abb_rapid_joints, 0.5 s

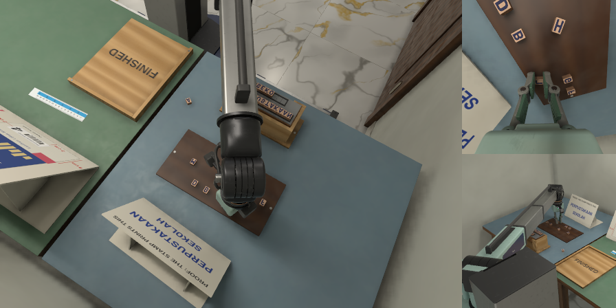R joints 57 84 259 256 0 -84 -36, 573 -816 26, 0 0 -100, 37 93 0, 15. Torso joints 644. Camera 603 -979 743, -13 36 -92, 86 50 7
MoveAbsJ [57.4,84.1,259.1,255.6,0.1,-84.1,-35.7], vmax, fine, tool0;
g_MoveTo 14.8;
Set_torso [643.9];

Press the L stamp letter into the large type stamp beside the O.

MoveAbsJ [56.4,86.2,239.9,236.4,0.2,-86.2,-17.0], vmax, fine, tool0;
g_MoveTo 0.0;
